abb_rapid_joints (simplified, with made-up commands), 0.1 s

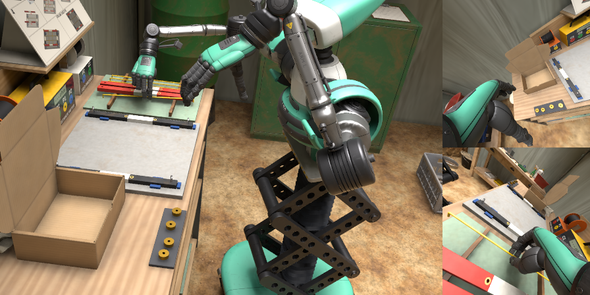R joints 83 72 -76 81 126 -73 -74, 514 -346 919, 3 10 -99, 24 97 10, 1, tips 15 38 124, 24 55 125, 7 55 126, -10 41 62, -21 40 56. L joints 116 67 -48 104 88 -114 34, 413 323 1268, 0 0 -100, -100 0 0, 96, tips 15 12 123, 21 -106 124, 4 -106 125, -13 -107 122, -28 -104 102. Torso joints 221. Base. Camera 589 1151 1701, -20 -81 -55, -98 18 9
T_ROB_R: MoveAbsJ [83.5,72.2,-76.2,81.4,126.4,-73.3,-74.2], v10, fine, tool0;
T_ROB_R: g_MoveTo 1.2;
T_ROB_R: Set_thumb [14.9,38.5,124.3];
T_ROB_R: Set_index [24.1,54.5,125.3];
T_ROB_R: Set_middle [6.7,54.9,125.5];
T_ROB_R: Set_ring [-10.1,40.7,62.0];
T_ROB_R: Set_little [-21.2,40.3,55.9];
T_ROB_L: MoveAbsJ [116.1,66.8,-48.5,103.9,87.9,-114.3,34.0], v10, fine, tool0;
T_ROB_L: g_MoveTo 96.0;
T_ROB_L: Set_thumb [15.0,12.0,123.1];
T_ROB_L: Set_index [21.1,-105.7,124.2];
T_ROB_L: Set_middle [4.0,-106.2,125.3];
T_ROB_L: Set_ring [-12.6,-106.9,121.5];
T_ROB_L: Set_little [-28.1,-104.4,102.2];
Set_torso [220.6];
Set_base [0.0,0.0,0.0];

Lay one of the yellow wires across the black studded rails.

T_ROB_R: MoveAbsJ [85.9,74.5,-74.9,87.8,121.9,-70.2,-66.2], v300, fine, tool0;
T_ROB_R: g_MoveTo 0.0;
T_ROB_R: Set_thumb [15.7,42.2,123.0];
T_ROB_R: Set_index [23.1,52.0,124.6];
T_ROB_R: Set_middle [6.6,53.3,124.8];
T_ROB_R: Set_ring [-10.2,40.7,62.3];
T_ROB_R: Set_little [-21.1,39.9,56.2];
T_ROB_L: MoveAbsJ [116.1,66.8,-48.4,103.9,87.9,-114.3,34.0], v10, fine, tool0;
Set_base [0.1,-0.1,0.0];
